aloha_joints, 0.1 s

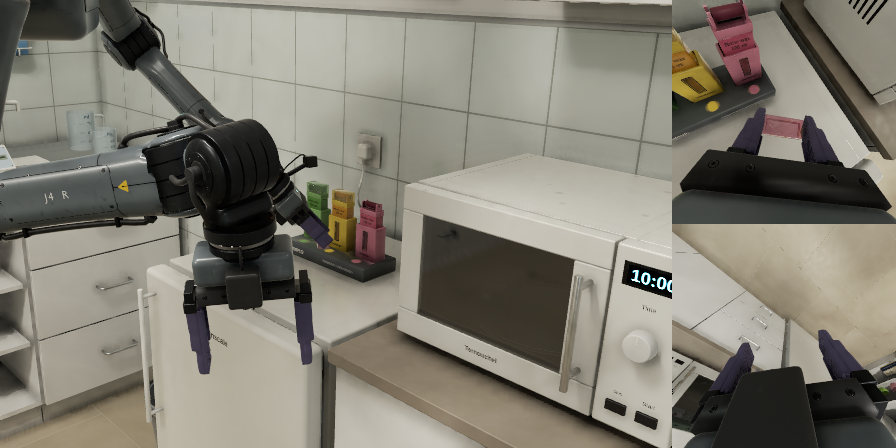R joints -22 -5 24 130 37 -108 40, 252 -389 253, 10 7 -99, -98 16 -9, 94. L joints 18 56 -68 92 5 -29 -110, 485 322 123, 68 -7 -73, -11 -99 0, 51. Torso joints 710. Base. Camera 169 -1051 615, 23 92 -31, 97 -24 2
[0.318, 0.969, -1.181, 1.603, 0.092, -0.502, -1.918, 0.54, -0.388, -0.080, 0.414, 2.276, 0.651, -1.890, 0.693, 1.00, 0.710, 0.000, 0.000, 0.000]

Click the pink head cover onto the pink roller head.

[0.359, 0.949, -1.102, 1.599, 0.011, -0.646, -1.788, 0.43, -0.388, -0.080, 0.414, 2.276, 0.651, -1.890, 0.693, 1.00, 0.710, 0.000, 0.000, 0.000]
